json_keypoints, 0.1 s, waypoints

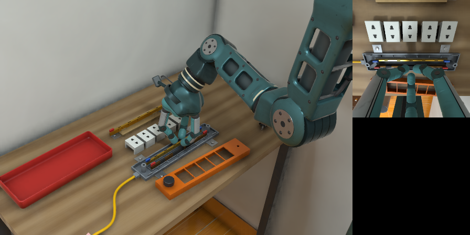R 395 -1 50, 0 0 -100, -46 -89 0, 10, tips 0 -14 153, 12 7 153, -11 7 153. Base. Camera -174 577 733, 57 -56 -61, -67 -74 5
{"arm": {"points": [395.1, -1.1, 169.5, 402.4, 12.6, 49.6, 388.4, -14.3, 49.5], "thumb": [0.0, -13.8, 152.7], "index": [11.6, 6.7, 152.5], "middle": [-11.4, 6.6, 152.9]}, "base": [0.0, 0.0, 0.000]}

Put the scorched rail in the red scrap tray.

{"arm": {"points": [393.5, -0.9, 155.5, 402.1, 12.2, 35.6, 388.7, -13.9, 35.4], "thumb": [0.0, -13.2, 153.0], "index": [11.0, 6.4, 151.6], "middle": [-11.3, 6.7, 152.9]}, "base": [0.2, 0.0, 0.000]}
